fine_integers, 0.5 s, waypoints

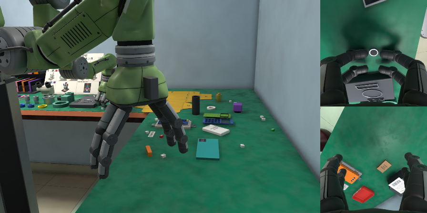R 450 -429 202, 0 0 -100, 84 54 0, 126, tips 18 -74 147, 18 74 147, -18 74 147, -18 -74 147. L 151 603 4, -16 8 -98, -42 -91 0, 20, tips 18 18 131, 18 -18 131, -18 -18 131, -18 18 131. Base. Camera 495 -839 398, -2 96 -27, 100 2 -3
44951,-42865,20218,-15015,-27579,11,12610,1842,-7384,14667,1842,7368,14672,-1842,7368,14672,-1842,-7367,14673,15136,60337,422,-30198,6584,2722,2046,1839,1836,13083,1842,-1810,13061,-1842,-1846,13070,-1842,1842,13067,0,0,0

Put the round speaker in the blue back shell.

44949,-42847,20228,-15010,-27568,24,12610,1842,-7381,14669,1842,7362,14675,-1842,7362,14675,-1842,-7362,14675,15132,60328,301,-30179,6571,2729,0,1839,1388,12982,1842,-1095,13071,-1842,-1203,12975,-1842,1200,12972,-8,-4,-1
